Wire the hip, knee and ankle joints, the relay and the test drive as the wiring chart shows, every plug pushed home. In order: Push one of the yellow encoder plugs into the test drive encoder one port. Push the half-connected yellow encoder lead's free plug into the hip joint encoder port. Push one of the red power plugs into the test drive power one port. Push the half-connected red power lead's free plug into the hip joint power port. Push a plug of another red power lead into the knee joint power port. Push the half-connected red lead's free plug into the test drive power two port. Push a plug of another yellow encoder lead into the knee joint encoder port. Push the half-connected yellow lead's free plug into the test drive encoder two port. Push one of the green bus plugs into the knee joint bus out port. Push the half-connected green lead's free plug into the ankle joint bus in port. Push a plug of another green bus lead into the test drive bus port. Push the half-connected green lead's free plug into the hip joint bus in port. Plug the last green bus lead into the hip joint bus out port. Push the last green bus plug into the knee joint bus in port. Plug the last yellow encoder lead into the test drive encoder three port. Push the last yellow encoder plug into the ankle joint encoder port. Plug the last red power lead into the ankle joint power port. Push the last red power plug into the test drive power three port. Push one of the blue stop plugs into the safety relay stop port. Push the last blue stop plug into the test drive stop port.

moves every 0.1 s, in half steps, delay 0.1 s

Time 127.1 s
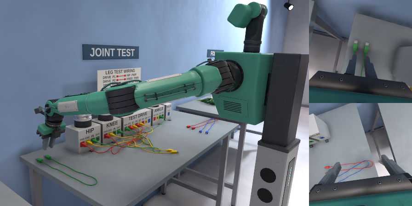C513 R604564710473593527570500571110e705522662 L376619510469593520554499584022e470545450

L484524499
L499512499
hold
hold
hold
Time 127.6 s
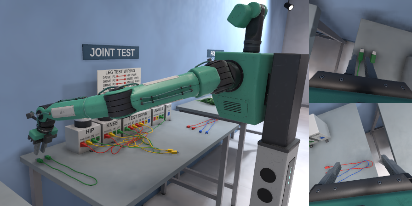C513 R604564710473593527570500571110e705522662 L370624509468593520553500585022e469549457

hold
hold
L503496503
hold
hold
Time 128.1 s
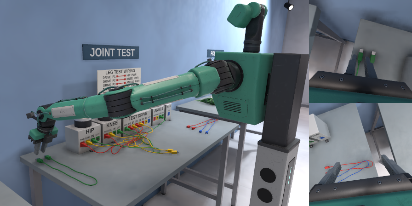C513 R604565710473593527570500571110e705522662 L370624510468593520553500585022e469549457

hold
L501510501500500500507
L501522501500502500500
L500536503
L500544500500502500500
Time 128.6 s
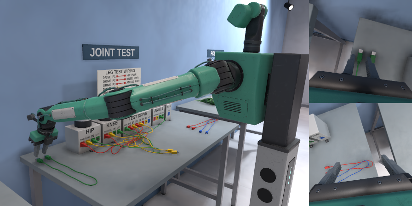C513 R604565710473593527570500571110e705522662 L370627510468593520554500584029e468550458

L500540500
L500526497
L503512500
L503502500500500500500
hold
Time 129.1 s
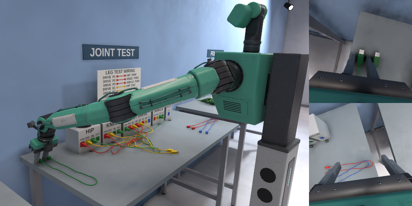C513 R604565710473593527570500571110e705522662 L370635510469593521554500584029e468555462

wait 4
L500498497
hold
hold
hold
L503498500500500500471
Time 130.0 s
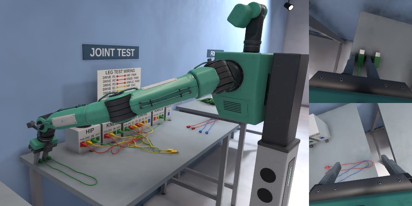C513 R604565710473593527570500571110e705522662 L369635510469593521554500584029e468555462

hold
L501498499
hold
L501488499
L501470499
L507444501e495468482
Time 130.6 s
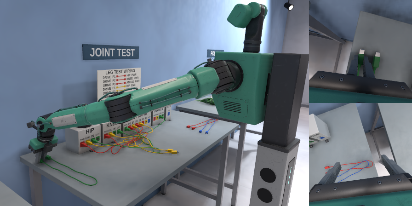C513 R604565710473593527570500571110e705522662 L369634510469593520554500584014e468554461

L518420504
L543412510500502500500
L577422518
L602442526
L615460530501502499500
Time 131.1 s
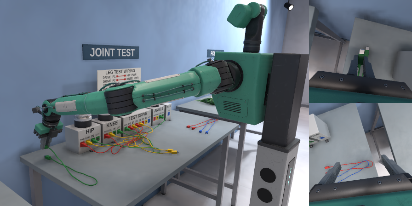C513 R604565710473593527570500571110e705522662 L381615513468593520555500584014e472542445

L621470533500504497500
L622476534
L621484538
L620494548501504499500
L614508557
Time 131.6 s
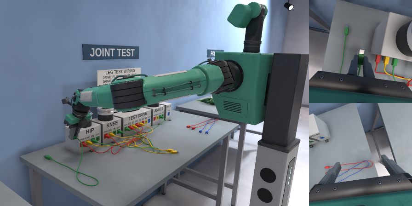C513 R604565710473593527570500571110e705522662 L412608522469593521556500583014e479537433

L610522561
L605532567499502499500e484520529
L602536570499504499500e480524536
L575542566e476532549
L531554560
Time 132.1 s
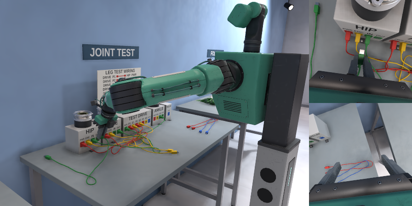C513 R604565710473593526570500571110e705522662 L439615539470593521559500581014e475542440

L494550547
L478534532
L481514515
L490502504
L497498500
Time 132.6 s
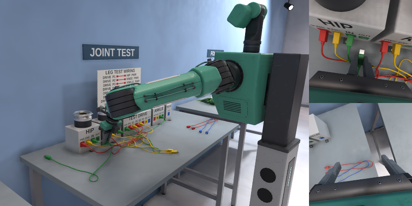C513 R604565710473593526570500571110e705522662 L437625549471593521559500581014e472548448

hold
hold
hold
L492496503501502499500
L485492507
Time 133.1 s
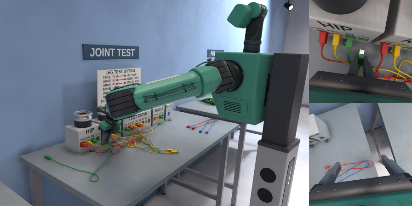C513 R604565710473593527570500571110e705522662 L436625549471593522559500581014e471548449

L482494510
L483498512
L485498510
L487498507
L489498506
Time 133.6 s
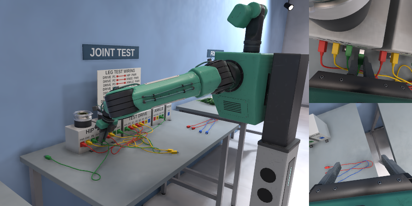C513 R604565710473593526570500571110e705522662 L432624552471593522559499580014e470549452

L489498509
L488498510
L485498510
L486498509
L486500509
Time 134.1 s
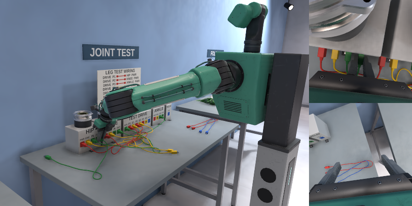C513 R604564710473593527570500571110e705522662 L430624554472594522559499580014e470550454

hold
L492498506
L494498503
L496498502
L499500499
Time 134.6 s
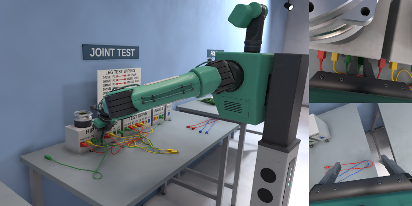C513 R604565710473593527570500571110e705522662 L429624554472594521559499581014e469550455

L501498499
hold
hold
hold
L500498500500500500514
L500498500500500500508
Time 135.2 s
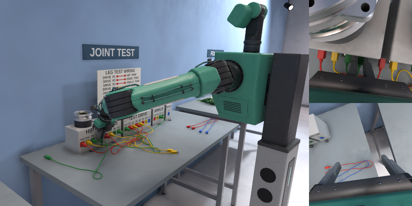C513 R604565710473593527570500571110e705522662 L429624554471593522559499580014e469550455

hold
hold
L503496497
L507482493
L511462488
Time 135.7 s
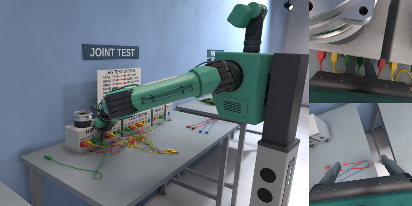C513 R604565710473593527570500571110e705522662 L429624554471593522559500580022e469550455

L515446470
L512444447
L473468424500498500500
L433494411500496500500
L409510407500496500500e515480467
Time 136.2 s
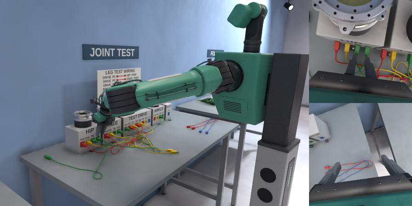C513 R604565710473593527570500571110e705522662 L429613544471593522559500581022e473543444

L405512409501496501500e512478473
L402510412501496501500
L399508420501496501500
L390508442499496501500
L380510469499496501500
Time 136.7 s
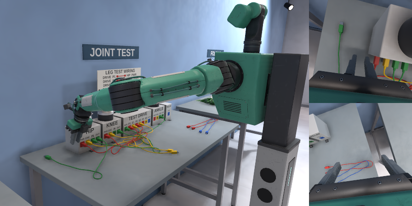C513 R604564710473593527570500571110e705522662 L401617519470593521556499583022e475540440

L384512494
L401518505500498503500
L438524507500498503500
L472528503
L493518502
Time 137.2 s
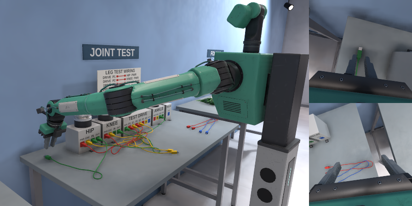C513 R604565710473593526570500571110e705522662 L377621518469593521554499584022e469547454

hold
L501498501
hold
L501500501500500500507
L501510501
